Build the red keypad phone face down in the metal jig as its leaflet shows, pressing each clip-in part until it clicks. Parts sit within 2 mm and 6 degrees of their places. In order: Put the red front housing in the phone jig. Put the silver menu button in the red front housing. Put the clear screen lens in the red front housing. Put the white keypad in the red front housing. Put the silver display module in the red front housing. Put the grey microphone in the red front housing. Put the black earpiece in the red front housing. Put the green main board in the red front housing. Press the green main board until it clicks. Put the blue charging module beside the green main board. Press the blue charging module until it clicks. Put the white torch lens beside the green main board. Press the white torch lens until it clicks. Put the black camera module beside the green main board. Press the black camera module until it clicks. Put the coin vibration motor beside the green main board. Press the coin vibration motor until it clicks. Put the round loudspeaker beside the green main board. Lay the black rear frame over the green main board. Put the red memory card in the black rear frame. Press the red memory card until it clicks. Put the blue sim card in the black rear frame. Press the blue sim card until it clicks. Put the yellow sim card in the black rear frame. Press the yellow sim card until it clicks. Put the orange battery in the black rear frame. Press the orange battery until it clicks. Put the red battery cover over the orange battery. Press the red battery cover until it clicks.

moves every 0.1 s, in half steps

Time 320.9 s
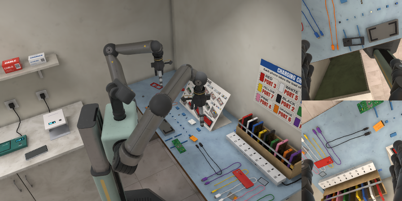C536 R547721505501600500493500600126t500425645i523574647m500574647r477574647e495656448 L495724615500600499506499400126t500576645i523426647m500426647r477426647e421657601

R498498496 L498498496
R498496496 L497494498
R497486498e501490503 L498486499e503488502
R497474498e503476502 L498474499e503474502
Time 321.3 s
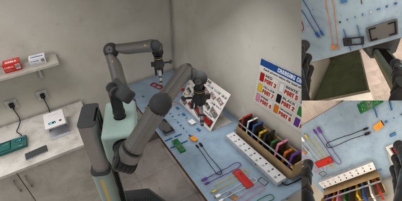C536 R547718505501600500493500600126t500425645i523574647m500574647r477574647e495655448 L495722615499600499506499400126t500576645i523426647m500426647r477426647e421656601

R497464498e503464502 L498462496e503464502
R498456496e499460506 L498452496e504458498
R498450496e494458510 L498448496e504456493
R497450498e495458511 L497450498e504456493
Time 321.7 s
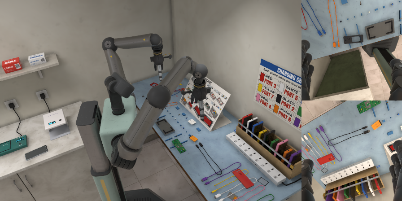C536 R547708504501600500493500600126t500425645i523574647m500574647r477574647e494646449 L495712614500600499506499400126t500576645i523426647m500426647r477426647e421646600

R498454499e499460506 L497456498e503458499
R499458497e502460504 L498460499e503460502
R499458497e501460503 L499458497e503460502
R497458498e501460503 L498456496e503460502
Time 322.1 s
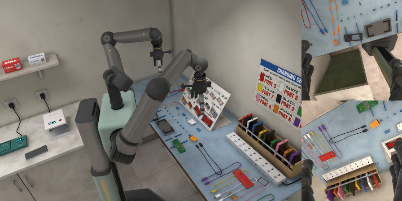C536 R547699505501600500493500600126t500425645i523574647m500574647r477574647e494637450 L495703615499600499506499400126t500576645i523426647m500426647r477426647e421637599

R497458498e501460503 L498456496e502458501
R498458496e503460502 L497458498e503460502
R498460496e503460502 L497458498e503460502
R497458498e501460503 L498458496e503460502
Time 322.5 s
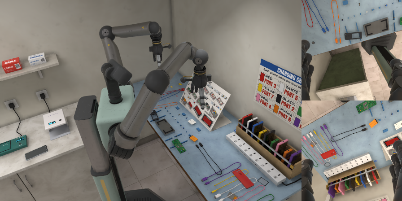C536 R547690505501600500493500600126t500425645i523574647m500574647r477574647e494628449 L495694615499600499506499400126t500576645i523426647m500426647r477426647e421628600

R497458498e501460503 L498458496e503458499
R498458496e501460503 L498458496e503458502
R498458496e502460504 L497456498e503458502
R498462496e504462500 L497460498e502462504
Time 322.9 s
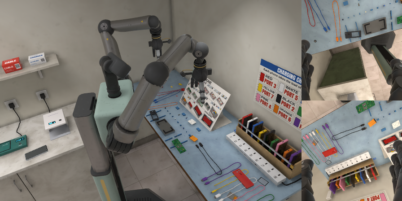C536 R547681504501600500493500600126t500425645i523574647m500574647r477574647e494619449 L495684615499600499506499400126t500576645i523426647m500426647r477426647e421619600

R497470498e510464495 L498468496e501466510
R497484498e508480495 L498484496e502480508
hold
hold
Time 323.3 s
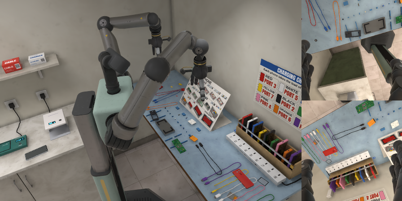C536 R547678505501600500493500600126t500425645i523574647m500574647r477574647e496614448 L495682614499600499506499400126t500576645i523426647m500426647r477426647e421614601

hold
hold
hold
B504505508
B511514522
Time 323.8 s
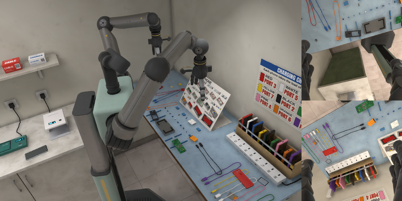C536 R547678506501600500492500600126t500425645i523574647m500574647r477574647e496614450 L494681615499600500507500400126t500576645i523426647m500426647r477426647e420614602

B518525538
B524534551
B529542562
B531544565
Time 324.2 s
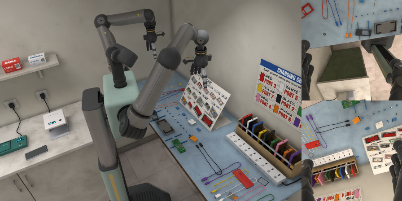C536 R553678538501600500478500598126t500425645i523574647m500574647r477574647e510614476 L485682639499600499522500402126t500576645i523426647m500426647r477426647e413614615

B531544566
B527539560
B523534553
B518525539
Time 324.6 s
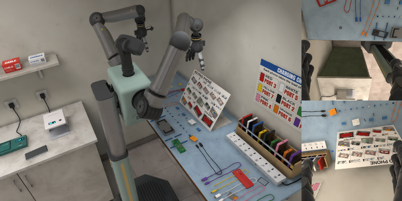C536 R553678578501600499462501592126t500425645i523574647m500574647r477574647e523614510 L469682666500600499538499407126t500576645i523426647m500426647r477426647e401614629

B510514522
hold
hold
hold
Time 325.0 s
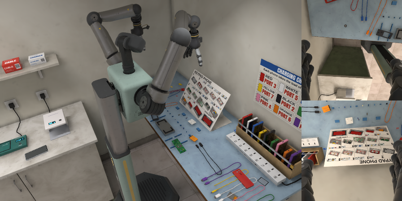C536 R551678589501600500456500590126t500425645i523574647m500574647r477574647e525614517 L462682672500600499543499410126t500576645i523426647m500426647r477426647e398614631

L499498498
hold
hold
hold
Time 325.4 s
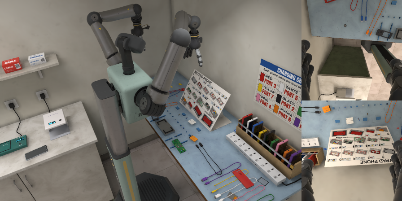C536 R551678590501600500456501590126t500425645i523574647m500574647r477574647e524614518 L462682672500600499543499410126t500576645i523426647m500426647r477426647e399614632

hold
hold
hold
E494501
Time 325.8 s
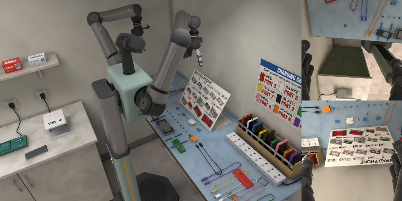C536 R551678589501600500456500590126t500425645i523574647m500574647r477574647e525614518 L462681672500600499543499410126t500576645i523426647m500426647r477426647e398614631

L498500501 E474505
E444510
R499500498 E419514
E413515
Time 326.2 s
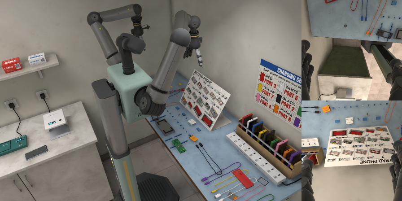C536 R551678590501600500456501590126t500425645i523574647m500574647r477574647e524614518 L462682673500600499543499410126t500576645i523426647m500426647r477426647e399614632

E428513
hold
hold
hold
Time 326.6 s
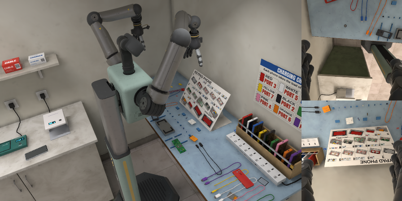C536 R551678589501600500456500590126t500425645i523574647m500574647r477574647e524614518 L462682672500600499543499410126t500576645i523426647m500426647r477426647e398614632

hold
hold
hold
hold
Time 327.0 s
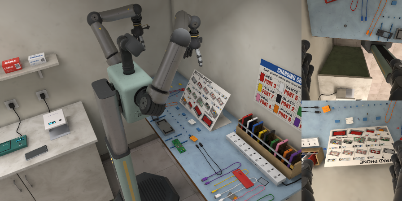C536 R551678589501600500456500590126t500425645i523574647m500574647r477574647e524614518 L462682672500600499543499410126t500576645i523426647m500426647r477426647e398614632

Li500499500r500499500
Li500493497r500493497
Li500486493r500486493
Li500482490r500482490
Li500479487r500479487
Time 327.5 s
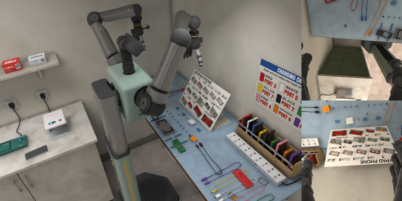C536 R551678589501600500456500590126t500425645i523574647m500574647r477574647e524614518 L462682672500600499543499410126t500576645i523414641m500426647r477414641e398614632

Li500485489r500485489
Li500490492r500490492
hold
hold
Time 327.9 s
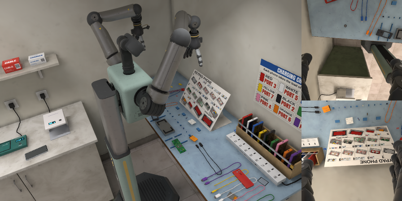C536 R551678589501600500456500590126t500425645i523574647m500574647r477574647e524614518 L462682672500600499543499410126t500576645i523398630m500426647r477398630e398614632

Ri500501500r500501500
Ri500508497r500508497 Li500499499r500499499
Ri500514493r500514493
Ri500524485r500524485
Ri500520487r500520487
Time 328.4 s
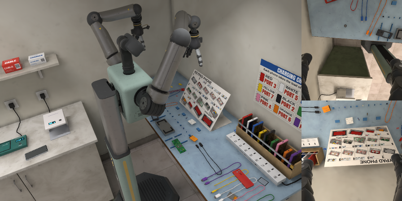C536 R551678589501600500456500590126t500425645i523583643m500574647r477583643e524614518 L462682672500600499543499410126t500576645i523398629m500426647r477398629e398614632

Ri500515489r500515489
Ri500508494r500508494
hold
hold
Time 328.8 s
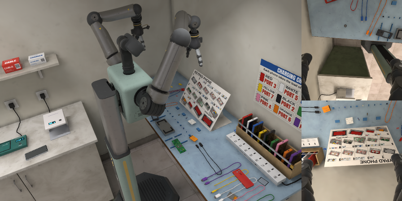C536 R551678589501600500456500590126t500424645i523603629m500574647r477603629e524614518 L462682672500600499543499410126t500576645i523397629m500426647r477397629e398614632

hold
L496500500500496500500
L489504508499490497500
L480510516500484496500
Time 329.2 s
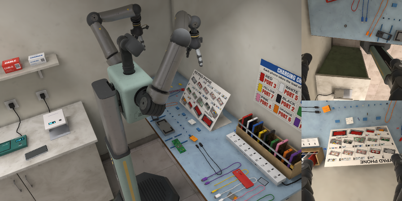C536 R552678589501600500456500590126t500424645i523603629m500574647r477603629e524614518 L461682674501600499548498412126t500576645i523397629m500426647r477397629e398615632

L472518523499476493500
L466526529498470492500
L461534536498464492500
L458544541496458491500e461540522
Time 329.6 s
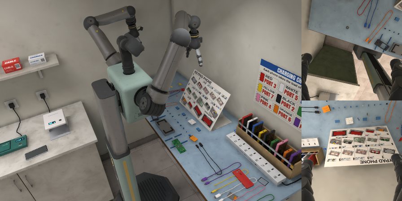C536 R551678589501600500456500590126t500424645i523603629m500574647r477603629e524614518 L454689682508600498568493427126t500576645i523397629m500426647r477397629e390622636

L456556540496454491500
L456568540493450492500
L459582539490446493500
L466594534488444493500e465576540
